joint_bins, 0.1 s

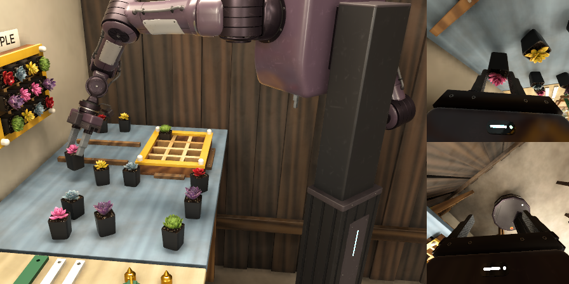R joints -30 6 10 141 24 -114 41, 277 -303 973, 0 -1 -100, -93 -36 0, 110. L joints 87 35 -132 54 -72 0 -140, 526 493 903, -14 48 -87, -96 -28 0, 45. Torso joints 832. Base. Camera -611 787 1411, 74 -54 -40, -58 -81 2

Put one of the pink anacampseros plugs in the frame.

128 128 128 128 128 128 128 255 133 129 129 147 127 119 132 99 128 128 128 128
